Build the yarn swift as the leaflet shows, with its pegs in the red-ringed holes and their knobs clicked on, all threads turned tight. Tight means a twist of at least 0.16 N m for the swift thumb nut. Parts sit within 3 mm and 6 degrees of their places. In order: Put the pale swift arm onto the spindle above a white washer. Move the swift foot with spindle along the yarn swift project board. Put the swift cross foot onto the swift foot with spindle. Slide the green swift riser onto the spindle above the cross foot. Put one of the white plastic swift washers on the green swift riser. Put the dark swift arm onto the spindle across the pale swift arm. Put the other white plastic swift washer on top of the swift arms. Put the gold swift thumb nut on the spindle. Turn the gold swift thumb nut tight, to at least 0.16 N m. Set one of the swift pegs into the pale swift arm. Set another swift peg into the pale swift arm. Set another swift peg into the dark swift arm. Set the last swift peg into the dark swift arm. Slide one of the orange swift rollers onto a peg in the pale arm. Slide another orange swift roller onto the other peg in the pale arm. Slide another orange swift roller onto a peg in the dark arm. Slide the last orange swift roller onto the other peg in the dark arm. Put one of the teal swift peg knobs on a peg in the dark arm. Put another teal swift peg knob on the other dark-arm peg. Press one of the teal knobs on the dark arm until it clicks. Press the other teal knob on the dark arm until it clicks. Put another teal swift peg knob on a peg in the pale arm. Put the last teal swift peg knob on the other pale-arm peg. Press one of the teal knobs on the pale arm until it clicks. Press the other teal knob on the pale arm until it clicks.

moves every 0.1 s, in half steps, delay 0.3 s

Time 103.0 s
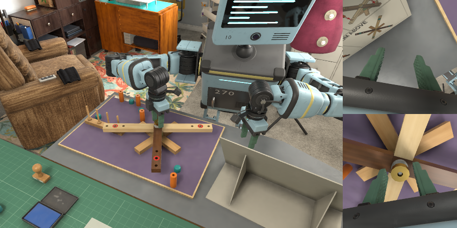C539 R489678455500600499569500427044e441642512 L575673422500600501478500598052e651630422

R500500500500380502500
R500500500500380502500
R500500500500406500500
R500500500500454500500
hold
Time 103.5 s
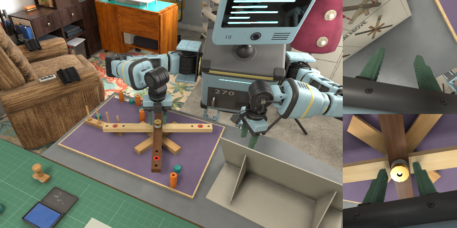C539 R489678455500600500596501529044e441643511 L575673422500600500478500598052e651630422

R500500500
hold
R500500500500500500460
R500500500500500500460
R500500500500500500463
hold
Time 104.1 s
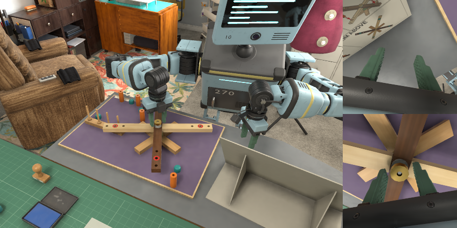C539 R489678455500600500588501547044e441643511 L575673422500600500478500598052e651630422

R500500500500526500500e500494500
R500500500500574500500
R500500500500608498500
R500500500500618498500e498494502
R500500500500618500500
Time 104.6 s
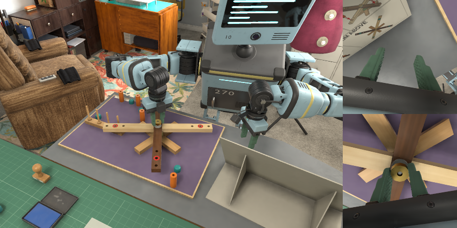C539 R489678455500600500594500535027e441642511 L575673422500600501478500598052e651630422

R500500500498620500500
R500500500498620500500e498496502
R500500500498620500500
R500500500498620498500
R500500500498618498500e499492504 Le500502500
